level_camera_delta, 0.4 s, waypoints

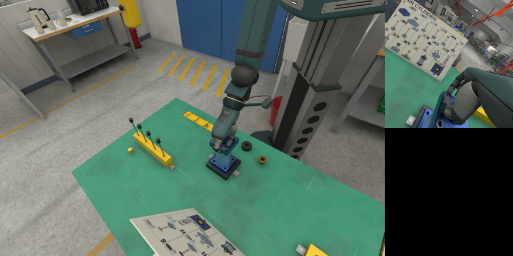R 55 489 359, 5 99 -16, -76 -7 -65, 1, tips 18 34 106, 18 57 108, 7 44 66. Base. Camera 645, -8 72 69, 99 11 0

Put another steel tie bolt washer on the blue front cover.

R500500500500500500507t501495500i500505500m500499499 B500500500
